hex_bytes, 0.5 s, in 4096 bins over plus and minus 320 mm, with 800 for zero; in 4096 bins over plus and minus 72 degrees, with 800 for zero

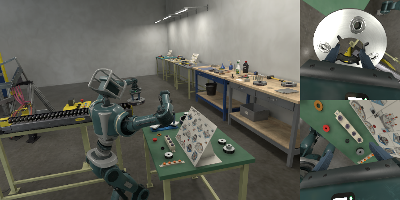R 76 605 1402, 0 100 0, 94 0 -33, 110. L -195 615 2040, 1 100 0, -86 1 -51, 59. Base. Camera 819, -2 29 96, 100 8 0

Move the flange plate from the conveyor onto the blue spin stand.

800800800800800800000ABE7107FF7F27FF708578800800800
